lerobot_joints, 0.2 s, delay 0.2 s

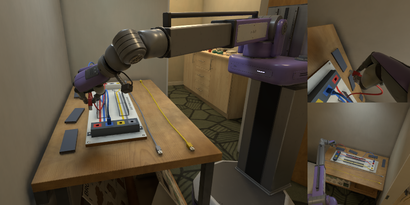R joints -18 87 288 -50 -70 24, 874 103 136, -10 -61 -78, 99 -17 0, 0, tips 15 39 121, 16 61 122, 7 32 69, -8 28 64, -17 31 56. Torso joints 689. Base. Camera 941 727 349, -38 -86 -35, -91 41 0
{"j1.pos": -17.6, "j2.pos": 87.5, "j3.pos": 288.4, "j4.pos": -49.5, "j5.pos": -70.4, "j6.pos": 24.4, "grip.pos": 0, "thumb_x.pos": 15.3, "thumb_y.pos": 39.4, "thumb_z.pos": 121.5, "index_x.pos": 15.9, "index_y.pos": 61.4, "index_z.pos": 122.1, "middle_x.pos": 6.9, "middle_y.pos": 32.1, "middle_z.pos": 69.4, "ring_x.pos": -7.9, "ring_y.pos": 28.3, "ring_z.pos": 64.0, "little_x.pos": -16.9, "little_y.pos": 31.0, "little_z.pos": 55.7, "t1.pos": 689.5, "forward.pos": 0.0, "left.pos": 0.0, "turn_left.pos": 0.0}

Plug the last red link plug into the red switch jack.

{"j1.pos": -19.5, "j2.pos": 80.6, "j3.pos": 297.9, "j4.pos": -65.8, "j5.pos": -73.8, "j6.pos": 26.7, "grip.pos": 0, "thumb_x.pos": 18.3, "thumb_y.pos": 55.4, "thumb_z.pos": 114.7, "index_x.pos": 18.8, "index_y.pos": 46.6, "index_z.pos": 118.1, "middle_x.pos": 6.8, "middle_y.pos": 32.1, "middle_z.pos": 69.2, "ring_x.pos": -8.1, "ring_y.pos": 28.4, "ring_z.pos": 61.8, "little_x.pos": -16.7, "little_y.pos": 30.9, "little_z.pos": 57.2, "t1.pos": 689.5, "forward.pos": 0.0, "left.pos": 0.0, "turn_left.pos": 0.0}
